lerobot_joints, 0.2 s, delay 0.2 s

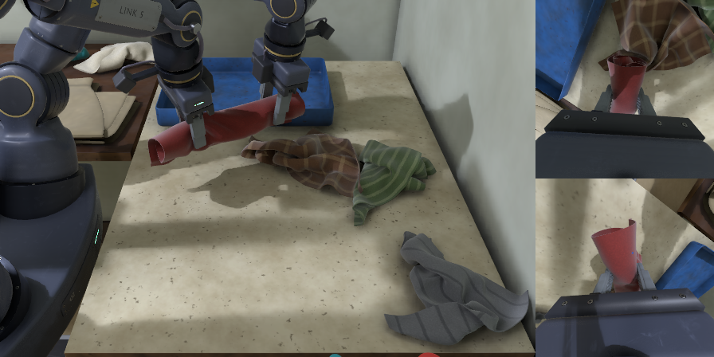R joints -50 37 1 95 -8 52 24, 348 149 124, 3 24 -97, -52 83 19, 40. L joints 0 31 12 84 -33 82 -126, 483 228 123, -14 15 -98, 51 -84 -20, 39. Torso joints 399. Base. Camera 483 -653 611, -1 81 -59, 100 1 0
{"right_j1.pos": -49.6, "right_j2.pos": 37.5, "right_j3.pos": 1.1, "right_j4.pos": 94.6, "right_j5.pos": -7.7, "right_j6.pos": 51.7, "right_j7.pos": 24.0, "right_grip.pos": 37, "left_j1.pos": -0.2, "left_j2.pos": 31.2, "left_j3.pos": 12.2, "left_j4.pos": 84.1, "left_j5.pos": -33.0, "left_j6.pos": 82.0, "left_j7.pos": -126.0, "left_grip.pos": 35, "t1.pos": 399.3, "forward.pos": 0.0, "left.pos": 0.0, "turn_left.pos": 0.0}

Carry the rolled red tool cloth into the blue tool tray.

{"right_j1.pos": -57.5, "right_j2.pos": 44.8, "right_j3.pos": -2.5, "right_j4.pos": 86.5, "right_j5.pos": -7.1, "right_j6.pos": 50.9, "right_j7.pos": 39.5, "right_grip.pos": 32, "left_j1.pos": 3.2, "left_j2.pos": 30.1, "left_j3.pos": 12.9, "left_j4.pos": 85.4, "left_j5.pos": -36.3, "left_j6.pos": 80.5, "left_j7.pos": -138.1, "left_grip.pos": 30, "t1.pos": 399.4, "forward.pos": 0.0, "left.pos": 0.0, "turn_left.pos": 0.0}
